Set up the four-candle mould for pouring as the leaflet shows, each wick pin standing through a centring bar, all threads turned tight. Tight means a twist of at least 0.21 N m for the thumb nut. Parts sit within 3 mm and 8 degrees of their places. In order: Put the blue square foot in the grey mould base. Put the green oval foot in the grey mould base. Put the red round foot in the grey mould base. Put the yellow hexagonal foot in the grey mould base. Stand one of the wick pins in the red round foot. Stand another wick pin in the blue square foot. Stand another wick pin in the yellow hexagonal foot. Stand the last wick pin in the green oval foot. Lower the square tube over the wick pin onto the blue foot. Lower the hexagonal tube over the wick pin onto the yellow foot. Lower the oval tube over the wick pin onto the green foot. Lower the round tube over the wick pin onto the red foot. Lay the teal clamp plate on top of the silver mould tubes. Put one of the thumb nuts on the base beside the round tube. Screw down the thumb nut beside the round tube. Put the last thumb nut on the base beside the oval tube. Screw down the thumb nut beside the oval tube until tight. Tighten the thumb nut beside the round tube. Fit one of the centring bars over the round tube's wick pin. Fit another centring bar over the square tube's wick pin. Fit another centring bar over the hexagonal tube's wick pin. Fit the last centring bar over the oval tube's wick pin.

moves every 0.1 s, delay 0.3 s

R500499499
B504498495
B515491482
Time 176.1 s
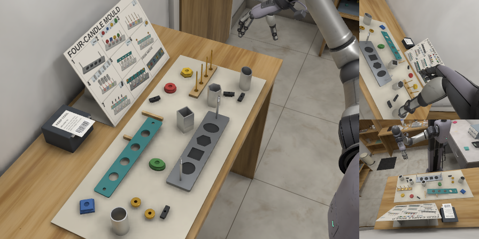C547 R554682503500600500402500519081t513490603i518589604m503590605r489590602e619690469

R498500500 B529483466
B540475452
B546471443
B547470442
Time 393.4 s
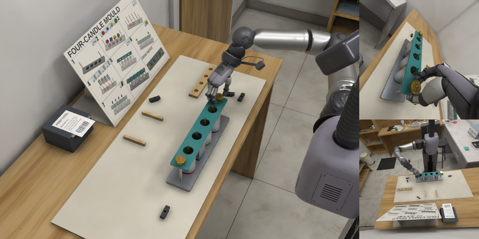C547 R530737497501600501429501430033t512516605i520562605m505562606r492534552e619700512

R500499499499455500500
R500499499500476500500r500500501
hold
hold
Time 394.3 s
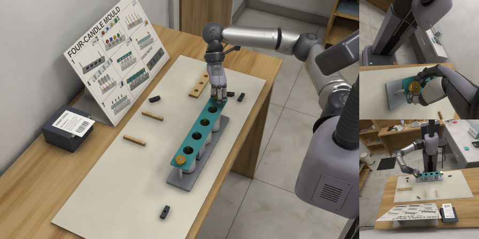C547 R529737497500600499511499401033t512517605i520562605m505562606r492534556e596700513

R501499499500561500500t501510497i500497499m500495498r500500498
R501499498500566500500t503517495i499494498m499492497
R501499498500568501500t503518495i499492498m499491497r500500497
R500499497500568501500t504518495i499492498m499490496
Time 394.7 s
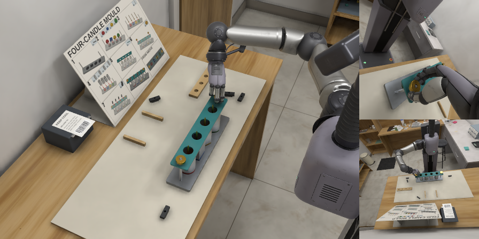C547 R529737497500600500488500401026t512520605i520558606m506558606r492534556e602700513

R500499497500567501500t504519494i499491498m500490496r500500498
R499499497500566501500r500500498
R499499497500564501500t503518495r500500498
R499499497500564501500r500500498
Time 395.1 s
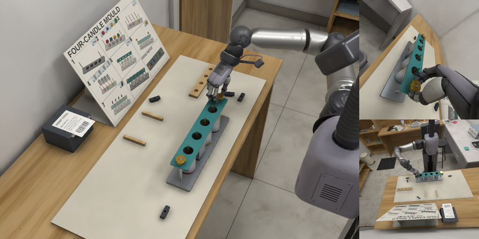C547 R529737498501600501421501439023t512522604i520558605m505557605r492534553e619700512

R499499498500565501500t504517495i499492498m500491497r500500498
R499499498501567501500t504516495i499493498m500492497r500500498
R499499498501568501500t504515496r500501498e453498508
R498498498501565501500t504514497i499494499
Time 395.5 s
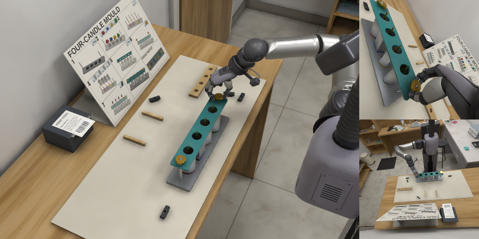C547 R530737497502600500402502520023t511522604i520557605m505557605r492534550e623700511

R498498498501547501500
Rt504514496r500501499
hold
R499499499501502500500t504513497m499493498
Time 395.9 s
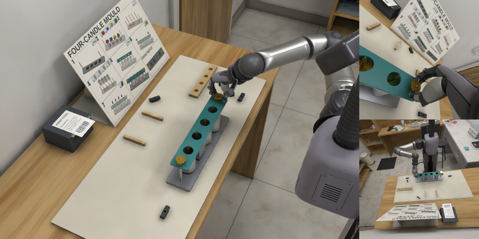C547 R529737497500600499444501583023t512522604i519558605m505557605r492535548e608699513

hold
Rm500494498
R499499499500496500500t503509498i500496499m500496499
R499499498500477500500t501503500i500499500m500499500
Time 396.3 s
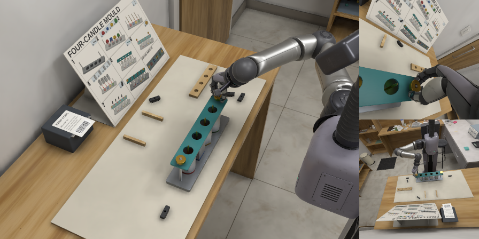C547 R529737497500600500456500590023t512521604i519558605m505557605r492536547e606699513

R499499498500456500500t500499500i500501500m500501500
R499499498500440500500t500498500i500502500m500502500
R500499499500434500500t500497500i500503500m500503500
R500499499500433501500t500497500i500504500m500503500
